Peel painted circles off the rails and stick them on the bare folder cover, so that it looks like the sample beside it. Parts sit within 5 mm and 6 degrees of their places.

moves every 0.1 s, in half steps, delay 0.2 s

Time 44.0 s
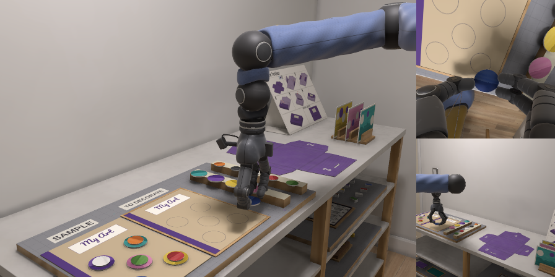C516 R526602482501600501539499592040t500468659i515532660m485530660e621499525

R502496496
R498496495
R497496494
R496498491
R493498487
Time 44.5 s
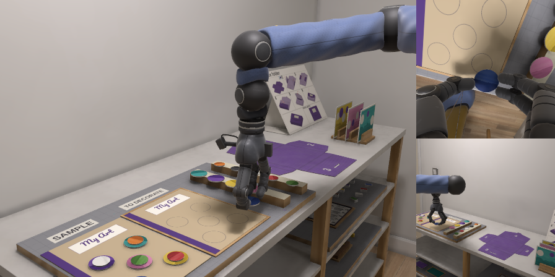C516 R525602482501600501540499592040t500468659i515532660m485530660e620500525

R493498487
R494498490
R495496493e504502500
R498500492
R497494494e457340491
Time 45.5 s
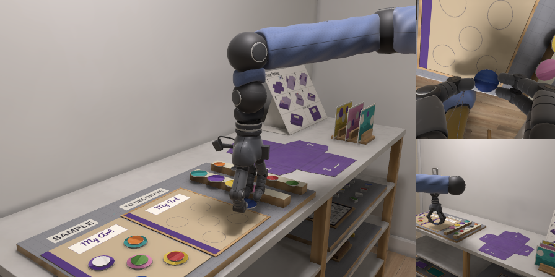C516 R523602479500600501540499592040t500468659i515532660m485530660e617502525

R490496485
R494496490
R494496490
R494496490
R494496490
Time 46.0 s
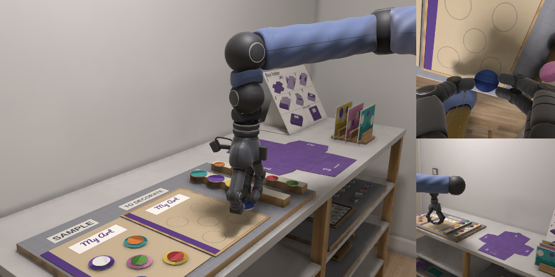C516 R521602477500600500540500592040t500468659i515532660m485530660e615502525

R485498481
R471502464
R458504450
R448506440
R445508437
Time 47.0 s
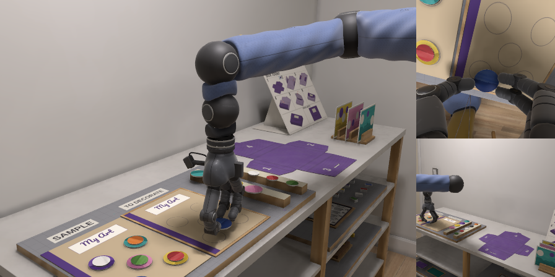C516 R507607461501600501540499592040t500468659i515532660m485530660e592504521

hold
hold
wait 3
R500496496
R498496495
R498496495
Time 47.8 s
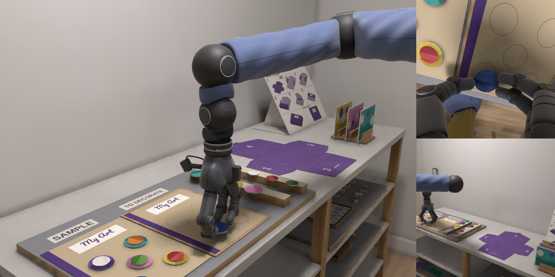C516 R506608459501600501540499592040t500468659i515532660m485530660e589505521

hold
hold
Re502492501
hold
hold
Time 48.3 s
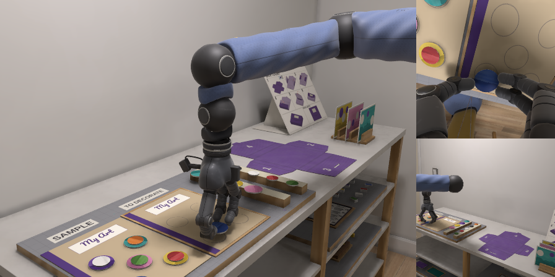C516 R505608459501600501540499592040t500468659i515532660m485530660e588505520

hold
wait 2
R498506499
R494516499502500501500
R494518499
R496514500
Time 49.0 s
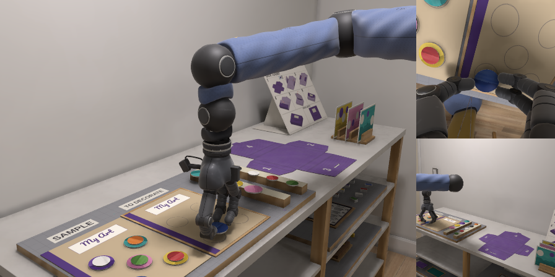C516 R505608459501600501540499592040t500468659i515532660m485530660e588504520

R500508500
R501504498
R502502496
hold
hold
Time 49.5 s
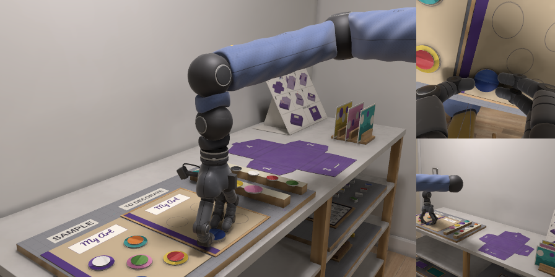C516 R504613459501600501540499592040t500468659i515532660m485530660e586505520

hold
hold
R503496499
R504498500
R506498501
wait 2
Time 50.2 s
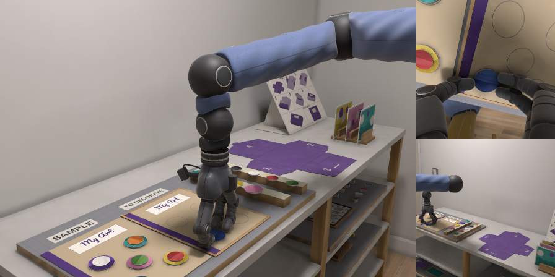C516 R504613459501600501540499592040t500468659i515532660m485530660e587505520

hold
R503498499
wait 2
Rt500503499i500498500m500498500
Rt500501500i500500501m500500501
Rt500498500i500502500m500502500
R503500499t500497500i500503500m500504500
Rt500497500
hold
Ri500501500
Rt500498501
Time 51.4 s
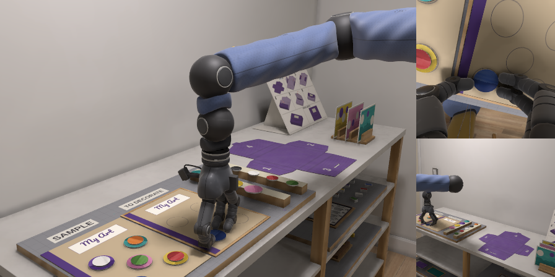C516 R504613460501600501540499591044t500466659i515534660m485533660e588505520

R502492501
R503482506505500498500t500497501
R509480514508500498500t500498500e496486500
R512486520509500496500e491474500
R513490527512500495500t500501500e491468500
R513494527512500495500t500501500
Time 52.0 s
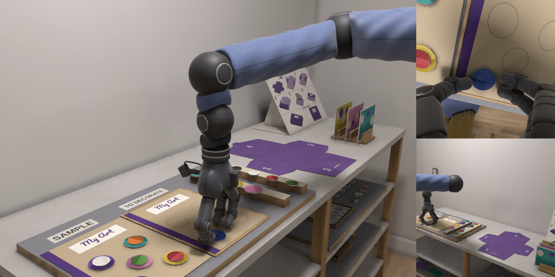C516 R506611462502600505540495591048t500463659i515534660m485534660e587502520

R509502516
R506512506
R503512499
R503508499
R503506499503500499500
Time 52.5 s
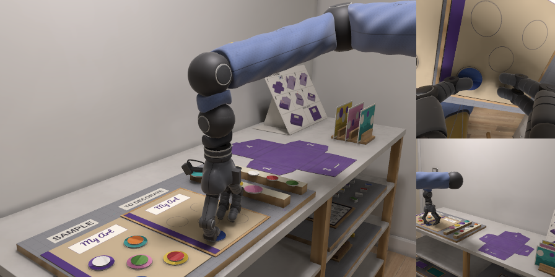C516 R508612467504599510540489591047t500465658i515534660m485534660e586500520

hold
hold
R502504501
R502496501e494488499
R503482499e494474499
R501466498t500499502e494462499
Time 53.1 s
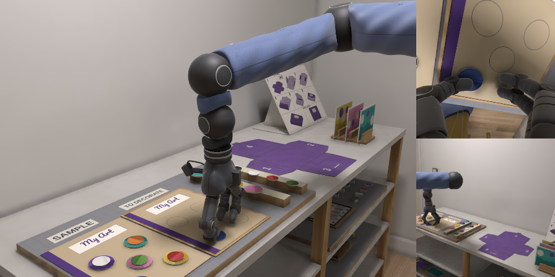C516 R507612467504599510540489591047t500465657i515534660m485534660e586500520

R502450496t500500501e498460499
R502438496t500500499e504456502
R502448496e502460501
R502456496e502462501
R501462498e500464500
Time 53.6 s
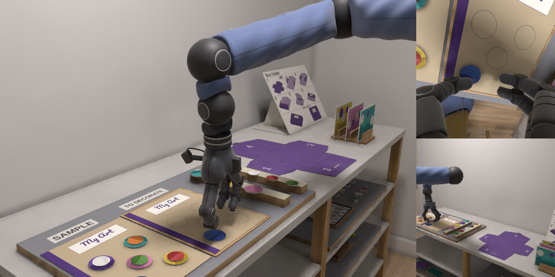C516 R508603467505599511540488591048t500464660i515534660m485534660e585490520

R501458498e504464502
R501460498e502464501
R502460496e502464501
R502460496e502464501
R501460498e504466502
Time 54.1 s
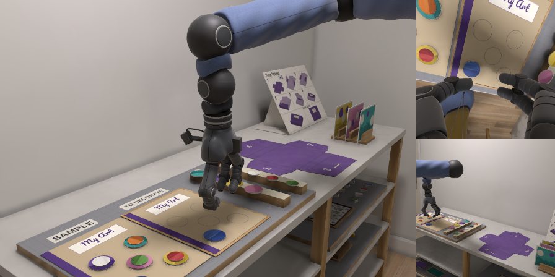C516 R508591467505599511540488591048t500464658i515534660m485534660e585478519

R503462499e504470502
R503462499e504466502
R502458496e502460501
R502456496e502458501
R502456496e504460502
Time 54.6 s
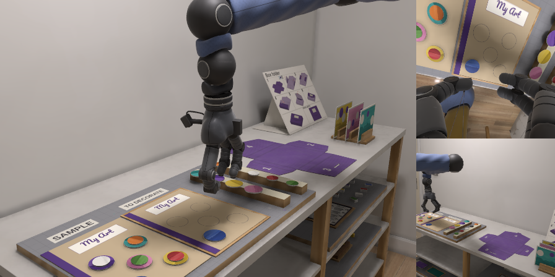C516 R507583467505599511540488591048t500464658i515534660m485534660e585471520

R501462498e504466502
R503468499e504472502
R504476497e502472501
Re500482500
hold
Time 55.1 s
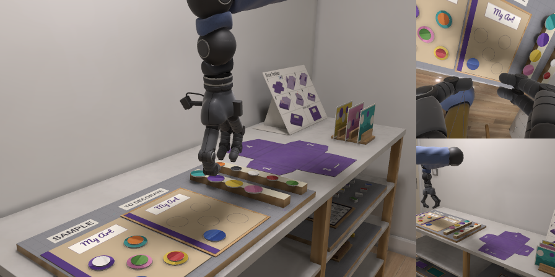C516 R507573467505599511540488591048t500464658i515534660m485534660e585461519

hold
hold
hold
R511502517499502502500
R522510539497504501500e551500514
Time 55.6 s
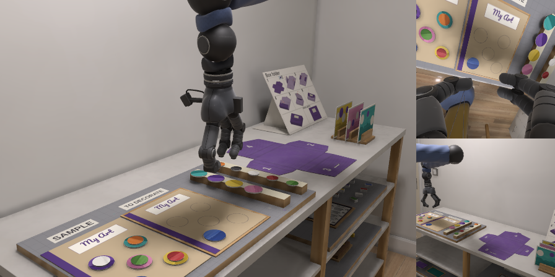C516 R508572467505599511540488591048t500464658i515534660m485534660e585458519

R535520562497508501500
R542526575496510503500
R548534585496512503500
R549536590495512504500
R549540590495512504500
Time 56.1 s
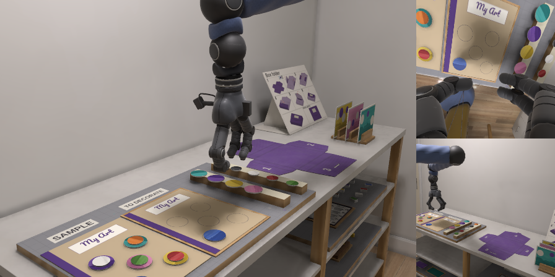C516 R515577481504600508546491589048t500464658i515534660m485534660e598459522

R549544590495512504500
R546550584496512503500
R543556577498512504500
R532556558498510504500
R524550540498508504500
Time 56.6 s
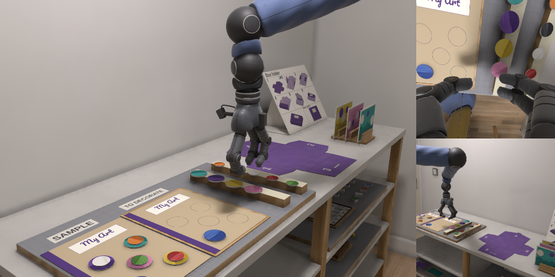C516 R527590505503600503555496583048t500464658i515534660m485534660e619462525

R513534518498506504500
R506522506
R504508497
hold
hold
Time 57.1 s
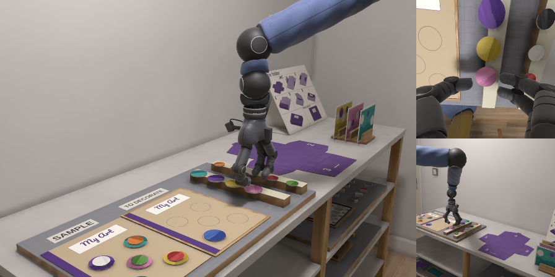C516 R531602513501600501560499580048t500464658i515534660m485534660e623462525

hold
R501510498
R501522498
R502524496
R501516498
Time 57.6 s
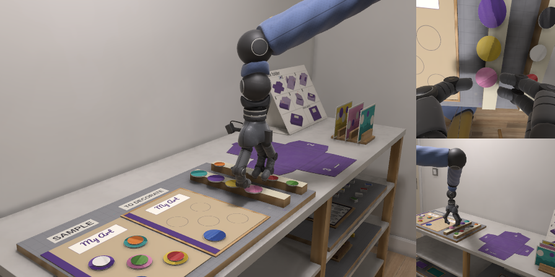C516 R531603513501600501560499580048t500464658i515534660m485534660e623462525

R504510497
R504506497
hold
hold
hold
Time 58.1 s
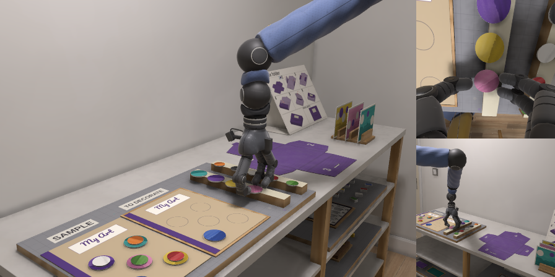C516 R531608513501600501560499580048t500464658i515534660m485534660e621463525

R501498498
hold
R501498498
Rm500501500
hold
hold
R501496498
R501494498
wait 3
Rt500504500i500495500m500495500
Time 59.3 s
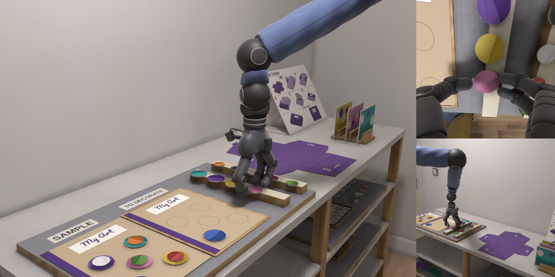C516 R531608513501600501560499580048t500464658i515535660m485535660e621463525

hold
Ri500495500m500495500
R502496496t500506501i500500499m500499500
Rt500505500
R502496496t500500499i500498499m500498499
Rt500501498i500495499m500496498
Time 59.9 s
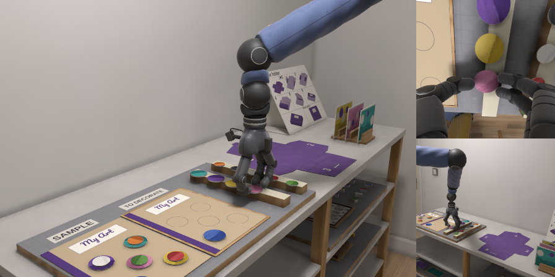C516 R531607513501600501560499580040t500469659i515532661m485531661e621463525

Rt500503498i500493499m500494498
R501492498i500494499
R501486498i500495499m500496499
R496478491
R486472479t500505498
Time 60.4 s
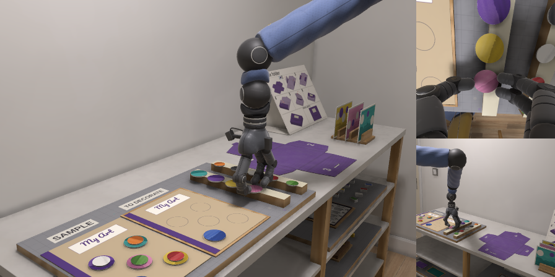C516 R531607513501600501560499580040t500468659i515531661m485530660e621463525

R472474463
R458482443
R445490430e424504498
R439496424e413502492
R433500418e408500489
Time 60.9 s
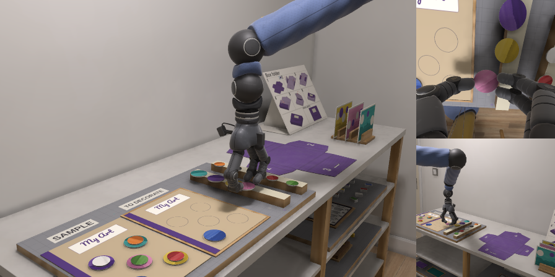C516 R522602502501600501560499580040t500468659i515531661m485530660e612463524

R437506419
R443510424
R450514432
R461514450
R475512466
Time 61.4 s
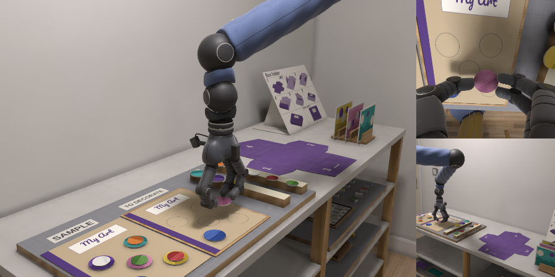C516 R505605483501600501560498580040t500468659i515531661m485530660e589465520

R488510480
R495508488
hold
R501500498
hold
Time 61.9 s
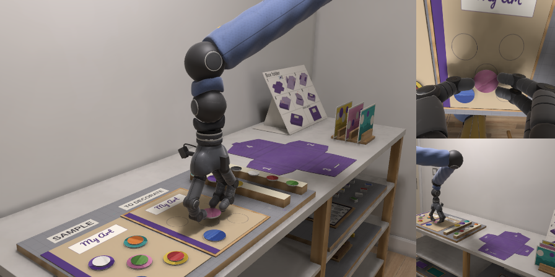C516 R501608477501600501560498580040t500468659i515531661m485530660e583466519

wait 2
R500506500
R496516503
R496520503
R498516499
R501508498
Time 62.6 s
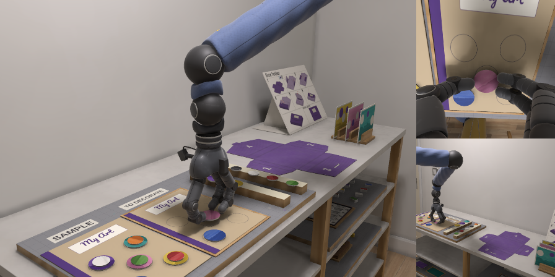C516 R500611478501600501560499580040t500468659i515531661m485530660e581467518

R501504498
hold
hold
R501496498
hold
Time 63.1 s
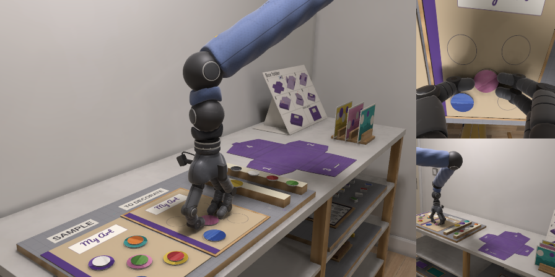C516 R500613478501600501560499580040t500468659i515531661m485530660e580468518

hold
hold
Rt500503498i500498499m500498499
Rt500501500i500499500m500499500
Rt500499500i500501500m500501500
Rt500497500i500503500m500503500
hold
Rm500503500
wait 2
R504494500
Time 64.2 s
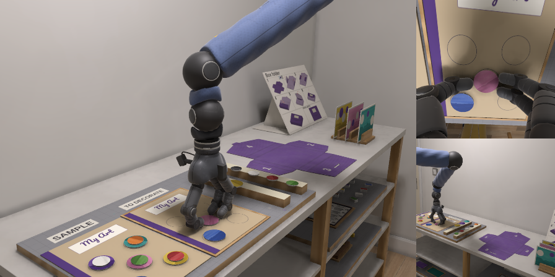C516 R500613478501600501560499580046t500465659i515534661m485534660e580468518

R507484504504500497500
R513480514509500496500
R523484528514500491500
R528494533515500490500
R518504521
R506512506
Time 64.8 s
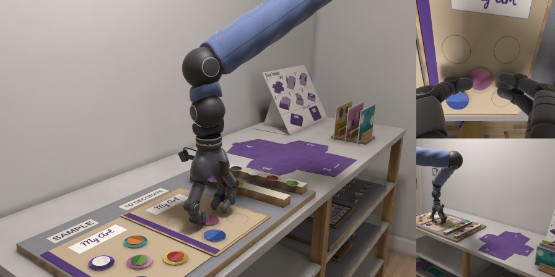C516 R503610482504600506560493580046t500465659i515534661m485534660e581467518

R503510499
R502504496
R503504499i500500499
Rt500498502
hold
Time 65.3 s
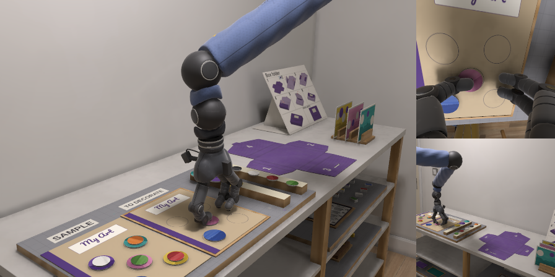C516 R505612485506599510559488580045t500466657i515534661m485534660e579468517

Rt500497503
R503496499501502498500t500496503i500501500
R505482503
R509466514500502500500t500496502
R515448535498502504500t500499500
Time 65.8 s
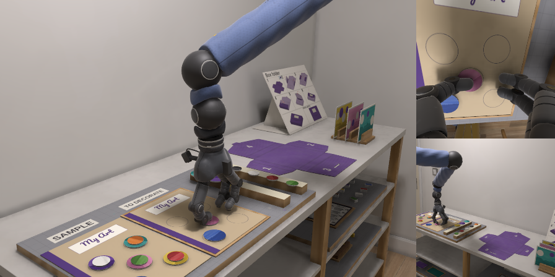C516 R505611485507599509560489579048t500464659i515534660m485534660e580467518

R522444560495504504500t500501499
R533452583495506504500
R536468599495506504500
R538482607494504503500
R536494599494504503500
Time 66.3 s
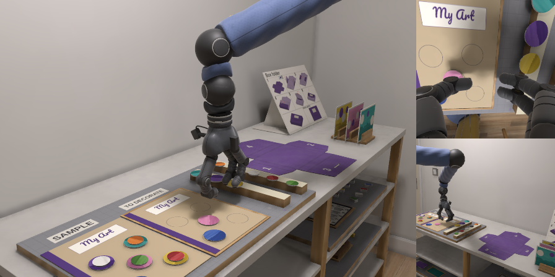C516 R510600500504600506563493578048t500463659i515534660m485534660e595464522

R530502580496504503500
R523506558498504504500
R513508534
R508508515
R503502504
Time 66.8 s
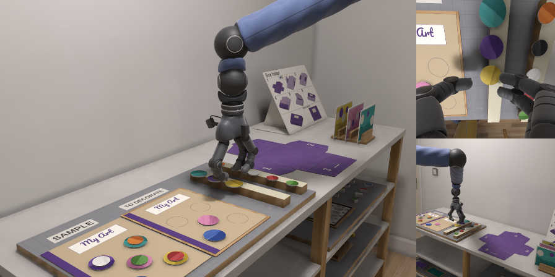C516 R518601521501600501566498576048t500463659i515534660m485534660e611463524

hold
hold
hold
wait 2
R500498496
hold
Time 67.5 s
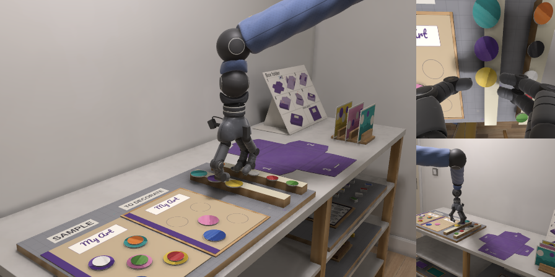C516 R518602523501600501566498575048t500463659i515534660m485534660e612463524

hold
hold
R504508497
R504520497
R501524498
R501516498
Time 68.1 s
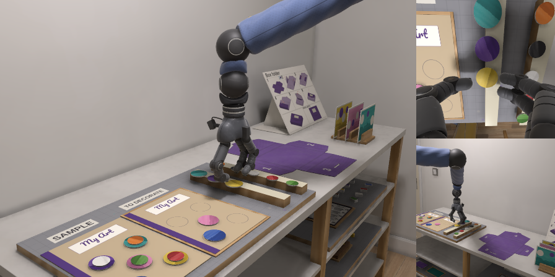C516 R518603523501600502566498575048t500463659i515534660m485534660e611463524

R504510497
R504506497
hold
hold
hold
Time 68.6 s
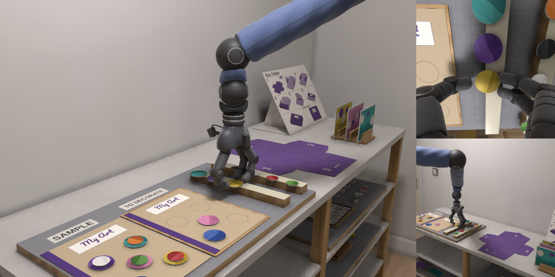C516 R518608523501600502566498576048t500463659i515534660m485534660e609464524

R503498499m500501500
R503500499
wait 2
R503496499
R503492499
R503492499m500502501
R503494499m500501500
Rm500499500
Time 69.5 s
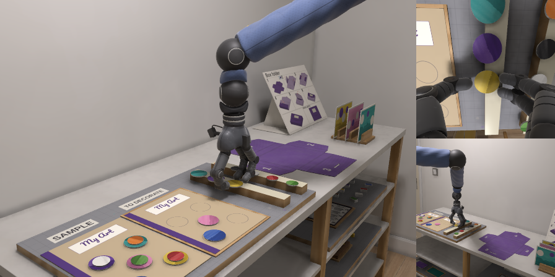C516 R518608523501600502566498575048t500464659i515534660m485534660e609464524

Rm500499500
Rt500504500i500496500m500495500
Rt500505500i500495500m500495500
Rm500495500
Rt500505500i500499500m500495500
Rt500505500i500501500m500500499
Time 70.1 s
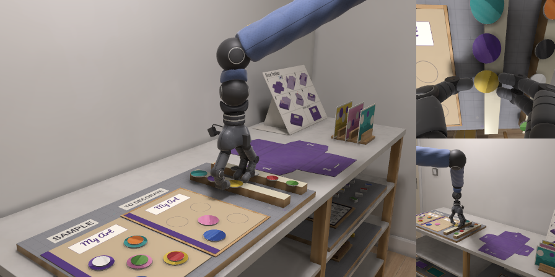C516 R518607523501600502566498575042t500467659i515531660m485531660e610464524

Rt500502499i500499500m500498499
Rt500503498i500496499m500496498
hold
hold
R502490496t500504498
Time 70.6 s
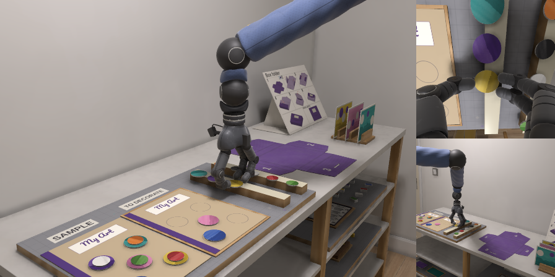C516 R518607523501600502566498576040t500468659i515532660m485531660e610464524

R503482495
R501474485
R501472469
R501476444
R504484425t500505498
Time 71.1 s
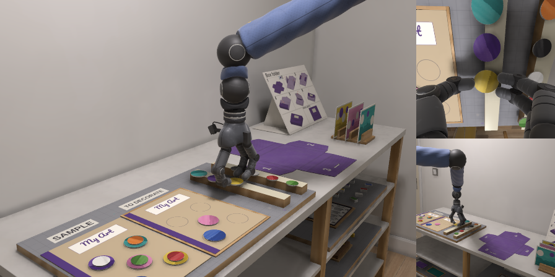C516 R518605522501600502566498575040t500468659i515531660m485531660e611464524

R504494412e482498499
R503498406e473498499
R502504403e468500496
R503508409
R504512416
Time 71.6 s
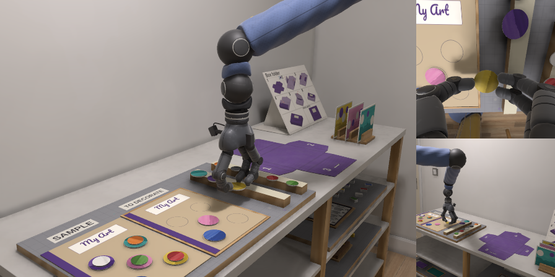C516 R518602500501600502566498575040t500468659i515531660m485531660e607463524

R504514429
R503514452
R502512467
R502508483
R501504489
